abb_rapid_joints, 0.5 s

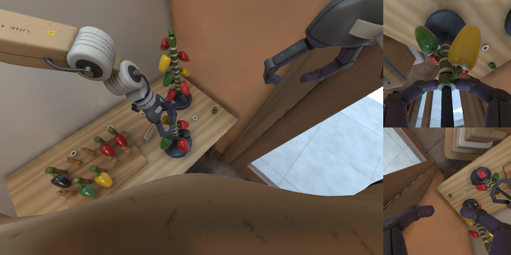R joints 153 32 -100 132 -71 46 102, 266 -199 1238, 16 1 -99, -4 100 0, 39, tips 0 -28 130, 0 28 130. L joints 101 19 -116 111 -42 6 -12, 321 47 979, -8 -41 -91, 97 -23 1, 21, tips 0 18 129, 0 -19 130. Torso joints 586. Base. Camera 79 -4 1435, 45 -3 -89, -6 -100 0
T_ROB_R: MoveAbsJ [153.3,32.0,-99.7,131.8,-71.4,46.1,101.7], vmax, fine, tool0;
T_ROB_R: g_MoveTo 39.1;
T_ROB_R: Set_thumb [0.0,-28.1,130.0];
T_ROB_R: Set_index [0.0,27.6,130.4];
T_ROB_L: MoveAbsJ [100.7,19.3,-115.7,110.6,-41.8,6.4,-12.2], vmax, fine, tool0;
T_ROB_L: g_MoveTo 20.8;
T_ROB_L: Set_thumb [0.0,18.1,129.4];
T_ROB_L: Set_index [0.0,-19.3,129.9];
Set_torso [586.4];
Set_base [0.0,0.0,0.0];

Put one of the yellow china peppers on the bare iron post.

T_ROB_R: MoveAbsJ [153.2,32.0,-99.8,131.8,-71.3,46.1,101.6], vmax, fine, tool0;
T_ROB_R: g_MoveTo 39.6;
T_ROB_R: Set_index [0.0,27.7,130.3];
T_ROB_L: MoveAbsJ [100.1,19.2,-116.0,110.3,-41.6,5.7,-12.5], vmax, fine, tool0;
T_ROB_L: g_MoveTo 6.0;
T_ROB_L: Set_thumb [0.0,9.1,125.3];
T_ROB_L: Set_index [0.0,-4.3,122.8];
